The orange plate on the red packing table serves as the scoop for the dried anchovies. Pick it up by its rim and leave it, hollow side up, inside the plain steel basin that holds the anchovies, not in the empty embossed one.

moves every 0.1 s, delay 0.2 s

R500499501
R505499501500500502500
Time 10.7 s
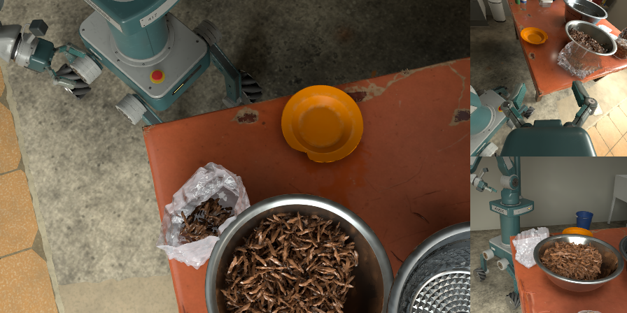C574 R419769372589540479488476404070

R513500501499499506500
R523502501498499510500
R533503501498498514500
R540504500497497516500
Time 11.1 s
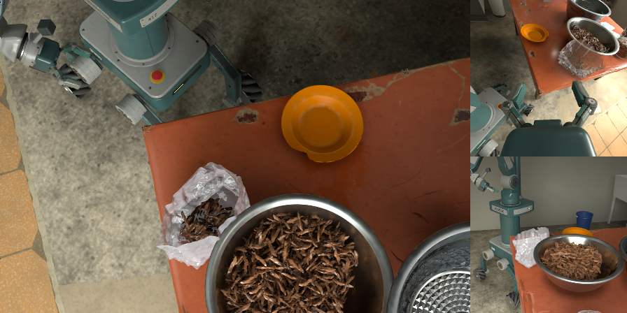C574 R423769372587545479490474404070

R543504500496497517500
R544504501495496517500
R546505502495495517492
R548506503495495517500
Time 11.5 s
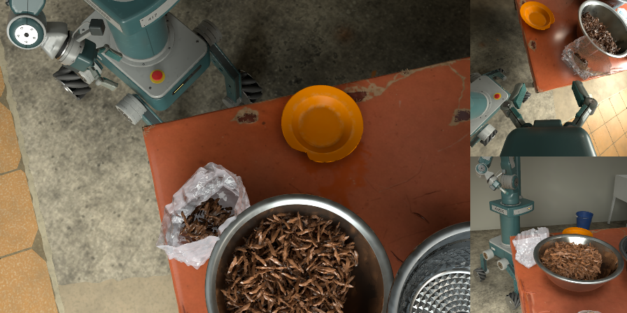C574 R441772372574564480502469405070

R550508505494496517481
R551510507493496516500
R550512509492495515481
R549515509491495514500
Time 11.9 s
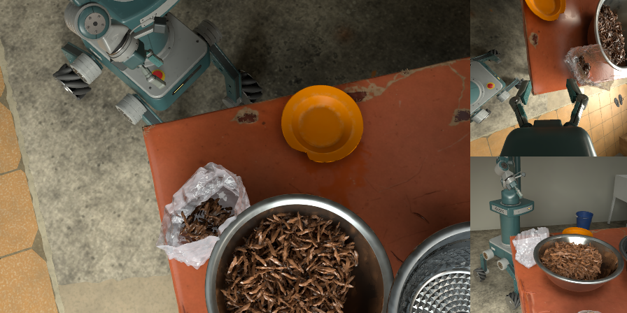C574 R462776374557580479518463409050

R548518510490496513488
R545520510489496511500
R541521509489495508500
R537521508490495506500
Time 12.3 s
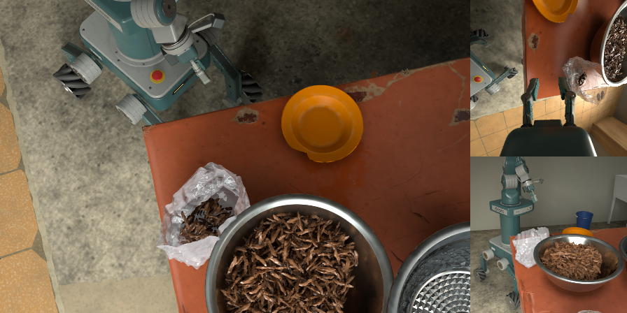C574 R484783378541586470533456417031

R531519507491496504500
R526517506491496502500
R524516506492495501500
R528521507491493500500
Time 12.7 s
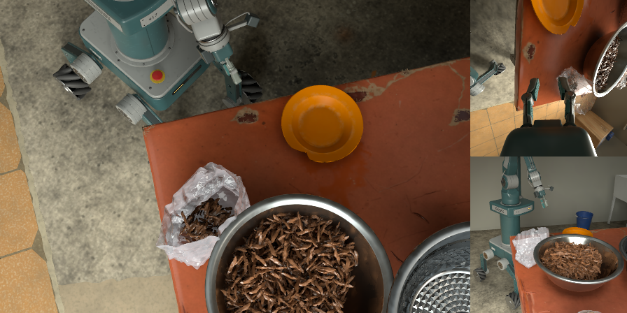C574 R499793381536584460542447427030

R533528509490490498500
R535533510489488496500
R534536510490487494500
R528535509492488493500
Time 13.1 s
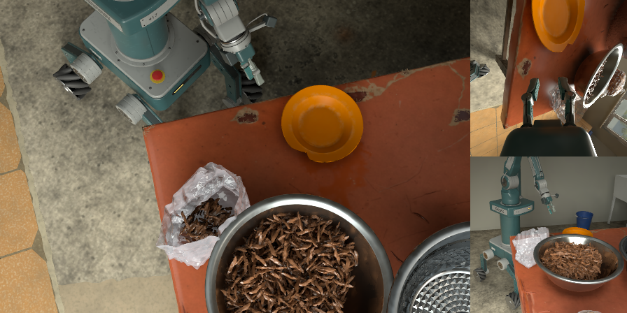C574 R512804384542578453550437441030

R521530507494489493500
R513522504495491494500
R507514502497494495500
R503507500
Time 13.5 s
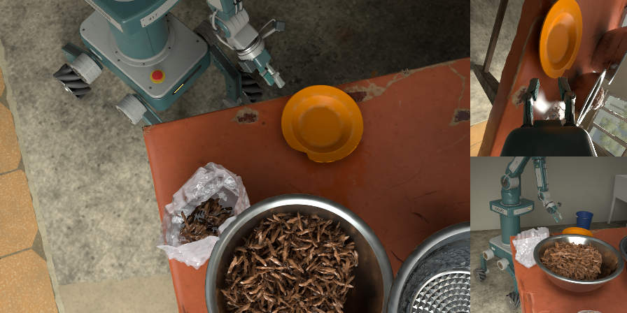C574 R524819387557567453553426458030

hold
hold
hold
hold
R498498500
